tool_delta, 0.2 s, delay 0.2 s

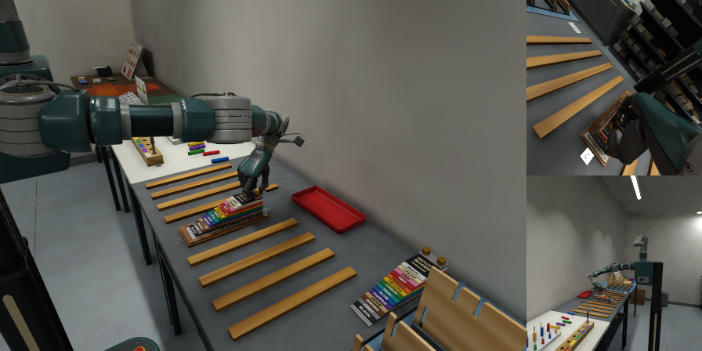R -19 514 830, 0 100 0, -64 0 -77, 11, tips 17 28 106, 17 66 108, 7 43 74, -10 40 66, -21 39 60. Base. Camera 598, 0 47 88, 100 0 0

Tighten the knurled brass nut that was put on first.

R500501499499500430499t499500500i500500500m500500500l501500500 B500500500
